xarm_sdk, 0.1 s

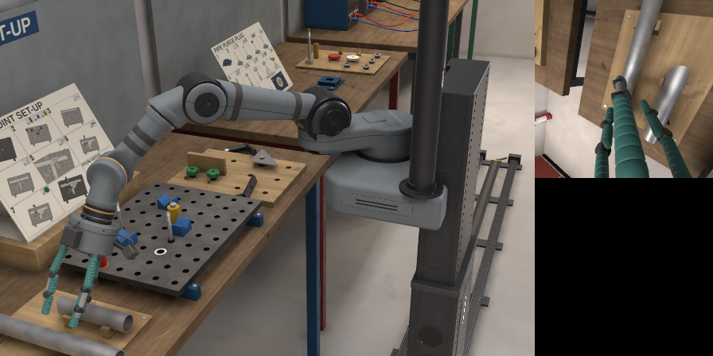R 548 593 77, 14 50 -86, 86 -49 -15, 68. Base. Camera -300 1414 917, 38 -81 -45, -91 -41 -4
arm.set_servo_cartesian([547.8, 592.9, 77.4, -170.4, -29.7, 55.2])
arm.set_gripper_position(452)
base.move(0.0, 0.0, 0.0)

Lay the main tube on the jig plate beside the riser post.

arm.set_servo_cartesian([548.6, 598.9, 68.0, -170.4, -29.7, 55.2])
base.move(0.0, -0.1, 0.0)
